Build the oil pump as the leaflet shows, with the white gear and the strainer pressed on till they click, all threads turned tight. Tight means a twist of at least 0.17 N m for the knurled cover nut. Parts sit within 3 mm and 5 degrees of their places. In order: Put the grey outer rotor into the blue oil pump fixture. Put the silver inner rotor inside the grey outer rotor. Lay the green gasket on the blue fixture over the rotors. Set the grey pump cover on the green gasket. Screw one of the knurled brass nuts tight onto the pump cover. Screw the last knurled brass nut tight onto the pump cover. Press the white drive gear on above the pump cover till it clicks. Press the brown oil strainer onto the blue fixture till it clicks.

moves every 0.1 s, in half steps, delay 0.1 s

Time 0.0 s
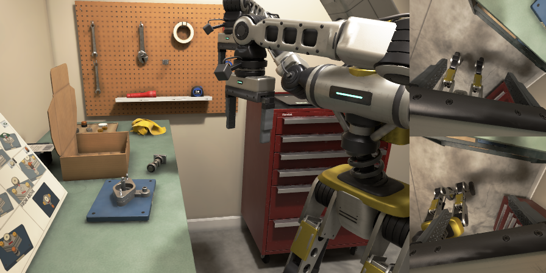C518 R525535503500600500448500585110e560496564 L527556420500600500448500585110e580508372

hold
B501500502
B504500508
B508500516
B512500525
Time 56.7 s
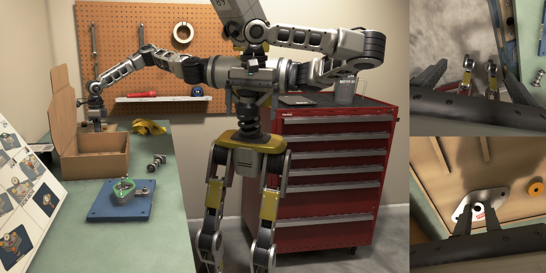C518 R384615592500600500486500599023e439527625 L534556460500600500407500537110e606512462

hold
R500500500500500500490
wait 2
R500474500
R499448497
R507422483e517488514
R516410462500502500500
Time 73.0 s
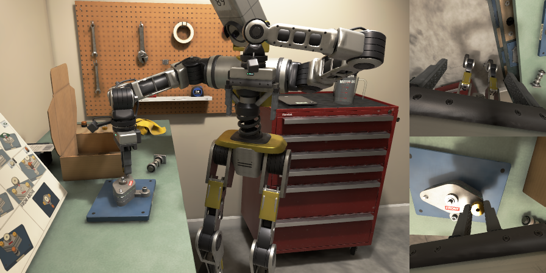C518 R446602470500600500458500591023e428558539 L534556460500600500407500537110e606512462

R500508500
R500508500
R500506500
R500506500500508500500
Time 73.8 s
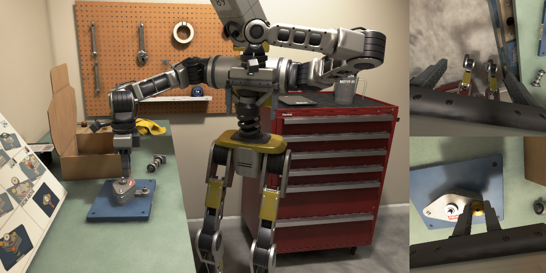C518 R445604470500600500496500600023e428559539 L534556460500600500407500537110e606512462

R500502500500604500500
R500502500500606500500
R500502500500606500500
R500502500500604500500e508518498
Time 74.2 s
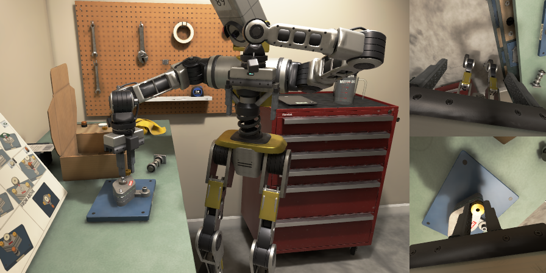C518 R445604470500600500567500574023e429561539 L534556460500600500407500537110e606512462

R500502500500604500500e504512501
R500502500500606500500e498496499
R500502500500606500500
R500502500500606500500
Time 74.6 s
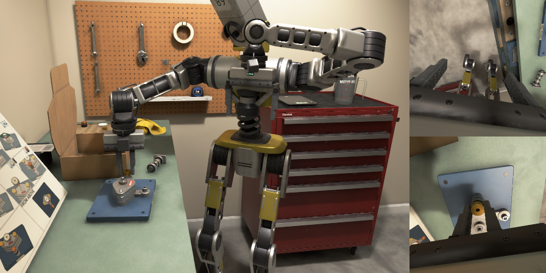C518 R445604470500600500600500507023e429563538 L534556460500600500407500537110e606512462

R500502500500606500500e500500500
R500502500500606500500
R500502500500604500500
R500502500500604500500
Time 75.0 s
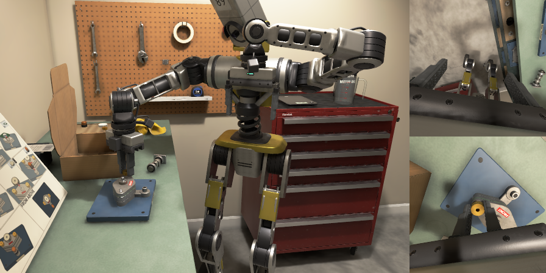C518 R445604470500600500576500435023e430563538 L534556460500600500407500537110e606512462

R500502500500606500500e497494501
R500502500500606500500
R500502500500606500500
R500502500500606500500e500502500
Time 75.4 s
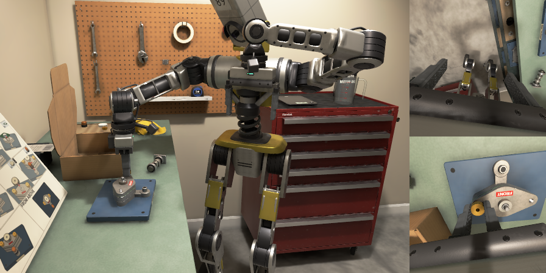C518 R445604470500600500510500400023e430563539 L534556460500600500407500537110e606512462

R500502500500604500500e497494501
R500502500500604500500
R500502500500606500500
R500502500500600500500
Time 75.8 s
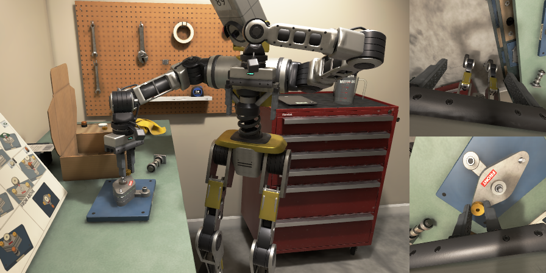C518 R445604469500600500438500422023e430564539 L534556460500600500407500537110e606512462

R500502500500562500500
R500502500500524500500
hold
hold
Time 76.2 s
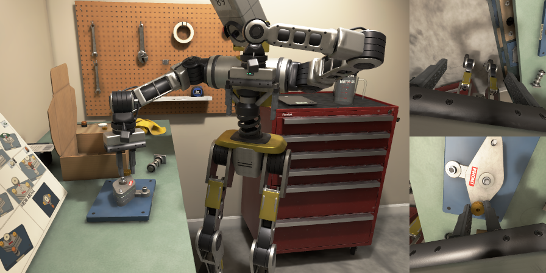C518 R445604469500600500413500451023e431565538 L534556460500600500407500537110e606512462

R500502500500498500510
R500502500500498500507
hold
hold
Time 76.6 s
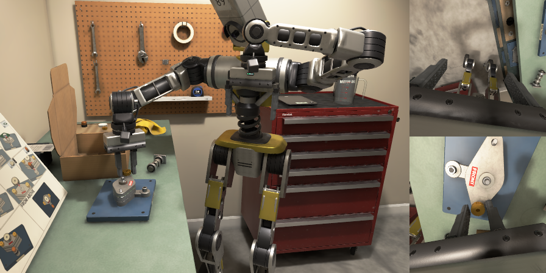C518 R445604470500600500413500451030e431565538 L534556460500600500407500537110e606512462

R500500500500492500500
R500500500500454500500
R498498499500412500500
R498498499500390500500
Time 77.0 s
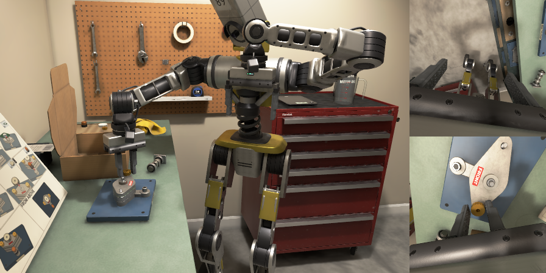C518 R445604469500600500426500432030e430565538 L534556460500600500407500537110e606512462

R500500500500386500500
R500500500500386500500
R501500503500386500500
R500500500500386500500
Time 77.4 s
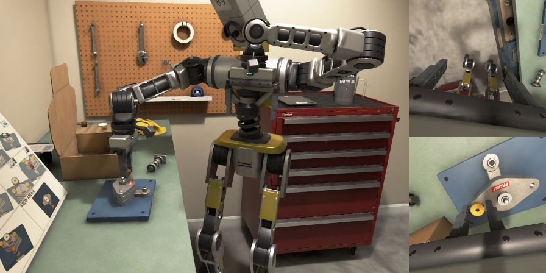C518 R445604469500600500500500400030e429562538 L534556460500600500407500537110e606512462

R500500500500386500500
R500500500500386500500
R500500500500386500500
R500500500500386500500
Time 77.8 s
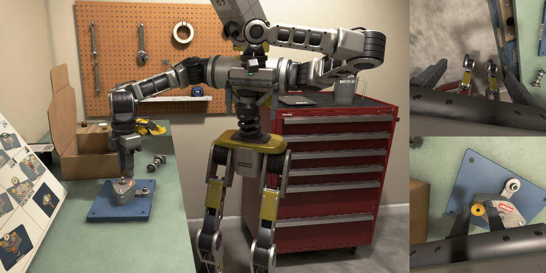C518 R445604470500600500574500433030e428559539 L534556460500600500407500537110e606512462

R500500500500386500500
R500498500500386500500
R500500500500386500500
R500500500501386498500
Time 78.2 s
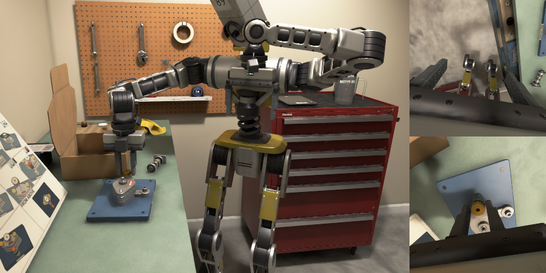C518 R445604470500600500599500510030e427557539 L534556460500600500407500537110e606512462

R500500500501386498500
R500500500500386500500
R500500500500386500500
R500498500500386500500
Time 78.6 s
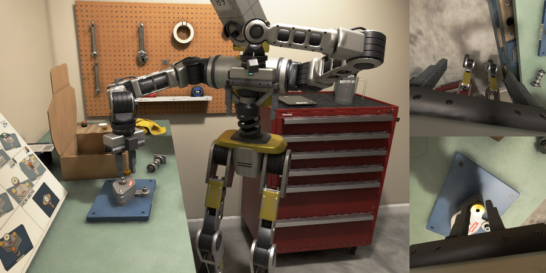C518 R445604470500600500559500581030e427555539 L534556460500600500407500537110e606512462

R500500500500386500500
R500500500500386500500
R500500500501386498500
R500500500501386498500
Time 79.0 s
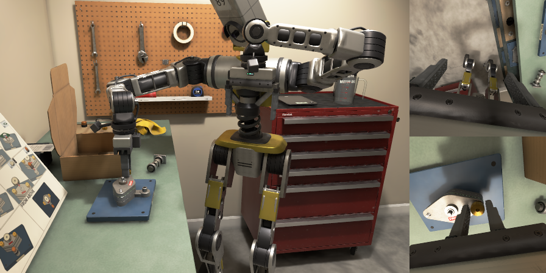C518 R445604470500600500480500598030e426553539 L534556460500600500407500537110e606512462

R500500500500386500500
R500500500500386500500
R500500500500386500500
R498500499500386500500
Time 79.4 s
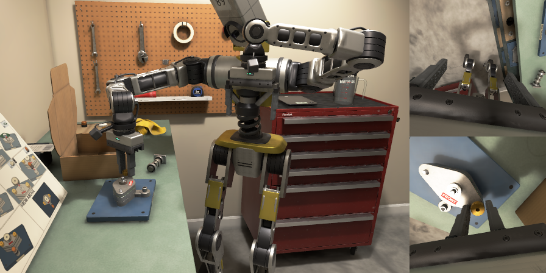C518 R445604470500600500414500551030e426552539 L534556460500600500407500537110e606512462

R500500500500392500500
R500500500500432500500
R500500500500474500500
hold
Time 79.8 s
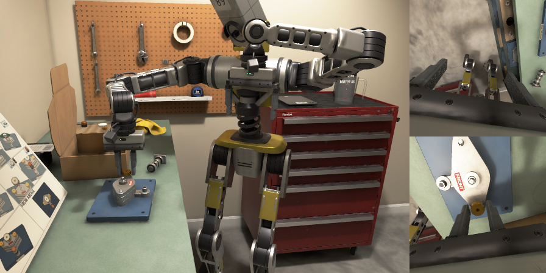C518 R445604470500600500400500491030e426551539 L534556460500600500407500537110e606512462

hold
R500500500500502500489
hold
R500500500500500500500
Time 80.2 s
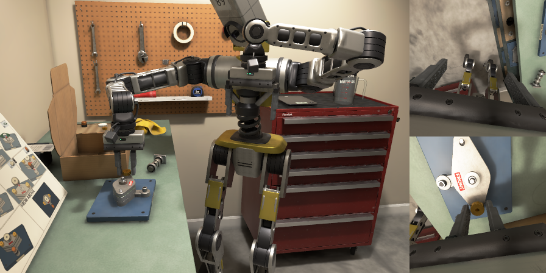C518 R445604470500600500400500491023e426551539 L534556460500600500407500537110e606512462

hold
R500500500500508500500
R500500500500546500493
R500500500500588500504
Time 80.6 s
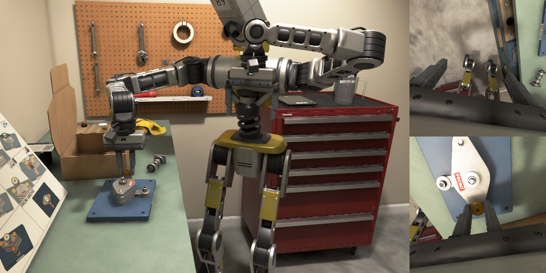C518 R445604470500600500400500497023e426551539 L534556460500600500407500537110e606512462

R500500500500610500500
R500500500500614500500
R500500500500614500500
R500500500500614500500
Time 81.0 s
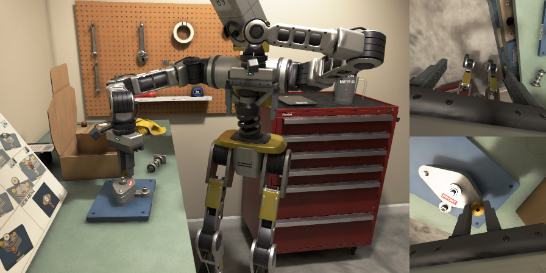C518 R445604470500600500427500569023e426552539 L534556460500600500407500537110e606512462

R500500500500614500500
R500500500500614500500
R500500500500614500500
R500500500500614500500
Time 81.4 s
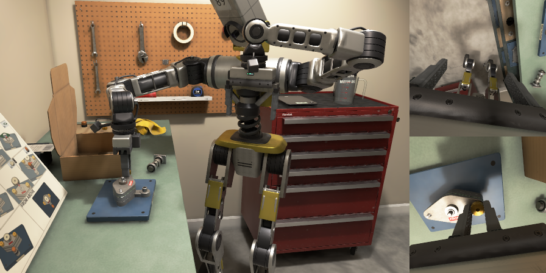C518 R445604470500600500502500600023e426554539 L534556460500600500407500537110e606512462

R500500500500614500500
R500500500500614500500
R500500500500614500500
R500500500500614500500
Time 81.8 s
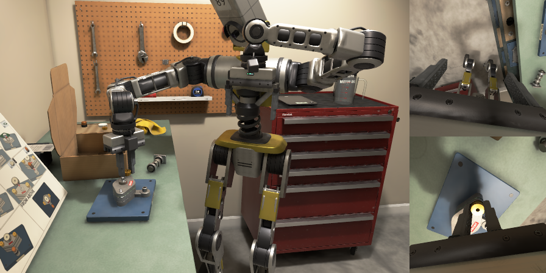C518 R445604470500600500576500566023e427555539 L534556460500600500407500537110e606512462

R500500500500614500500
R500500500500614500500
R500500500502614501500
R500500500500616500500
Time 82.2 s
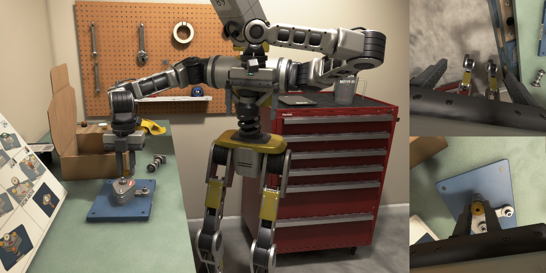C518 R445604470500600500599500488023e427557539 L534556460500600500407500537110e606512462

R500500500500616500500
R500500500500614500500
R500500500500614500500
R500500500500614500500
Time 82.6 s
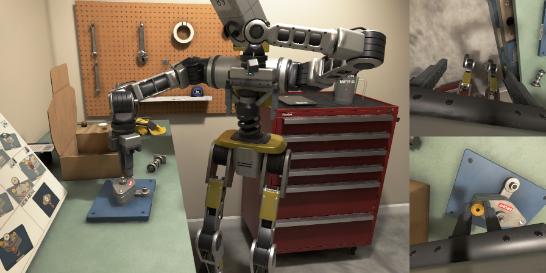C518 R445604470500600500557500418023e428560539 L534556460500600500407500537110e606512462

R500500500500614500500
R500500500500614500500
R500500500500614500500
R500500500500614500500
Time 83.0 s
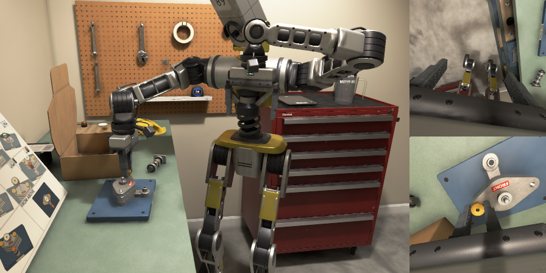C518 R445604470500600500478500403023e429562539 L534556460500600500407500537110e606512462

R500500500500614500500
R500500500500606500500
R500500500500568500500
R500500500500526500500
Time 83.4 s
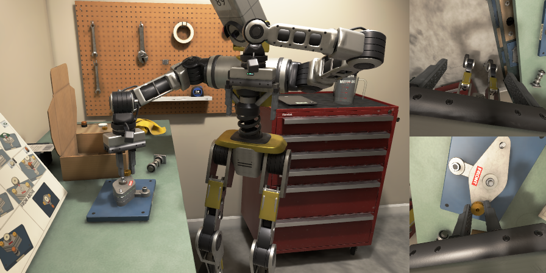C518 R445604470500600500416500446023e430565538 L534556460500600500407500537110e606512462

hold
hold
R500500500500500500510
R500500500500500500507
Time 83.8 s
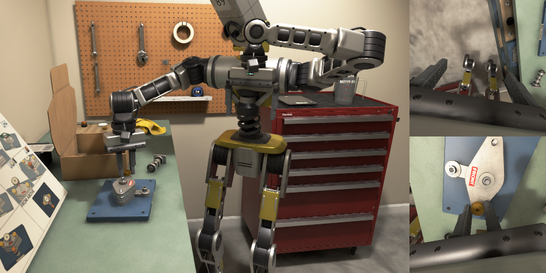C518 R445604470500600500413500450029e430565538 L534556460500600500407500537110e606512462

R500500500500492500500
R500500500500454500500
R500500500500412500500
R500500500500390500500
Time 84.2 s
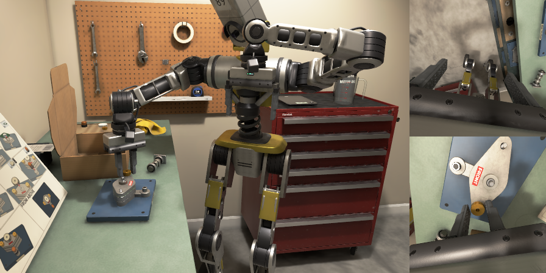C518 R445604469500600500426500432030e430565538 L534556460500600500407500537110e606512462

R500500500500386500500
R500500500500386500500
R499500502500386500500
R498500499500386500500
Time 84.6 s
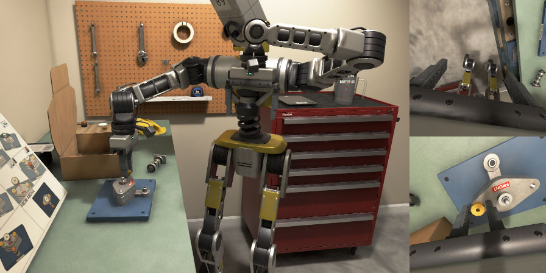C518 R445604470500600500501500400030e429562539 L534556460500600500407500537110e606512462

R500500500500386500500
R500500500500386500500
R500500500500386500500
R500500500500386500500
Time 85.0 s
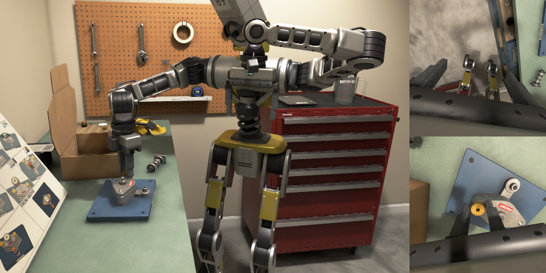C518 R445604469500600500575500433030e428559539 L534556460500600500407500537110e606512462

R500500500500386500500
R500500500500386500500
R500500500500386500500
R500500500500386500500
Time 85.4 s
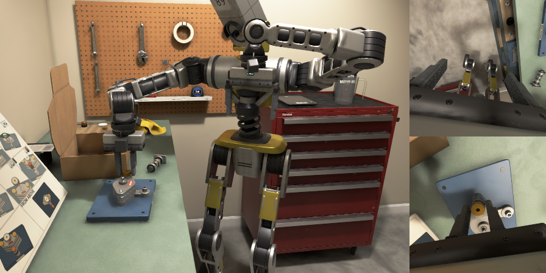C518 R445604470500600500599500511030e427557539 L534556460500600500407500537110e606512462

R500498500500386500500
R500500500500386500500
R500500500500386500500
R500500500500386500500
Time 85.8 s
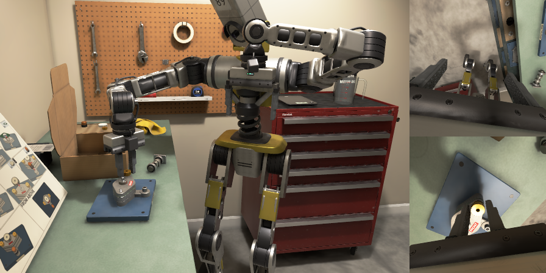C518 R445604470500600500559500581030e427555539 L534556460500600500407500537110e606512462

R500500500501386498500
R500500500501386498500
R500500500500386500500
R500500500500386500500
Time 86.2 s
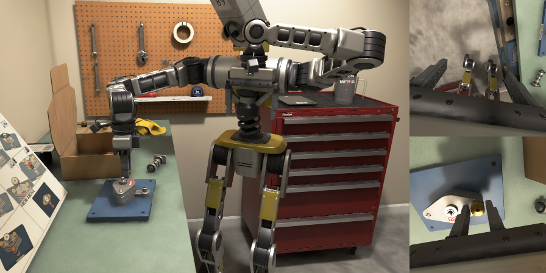C518 R445604470500600500480500598030e426553539 L534556460500600500407500537110e606512462

R500500500500386500500
R500500500500386500500
R500500500500386500500
R500500500500386500500
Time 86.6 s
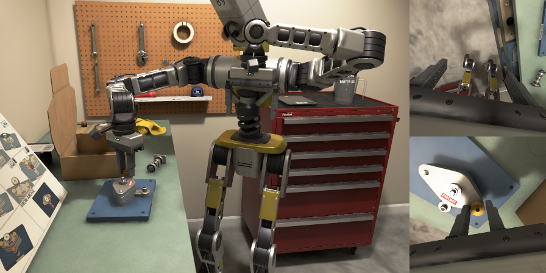C518 R445604470500600500414500550030e426552539 L534556460500600500407500537110e606512462

R500500500500394500500
R500500500500432500500
R500500500500474500500
hold
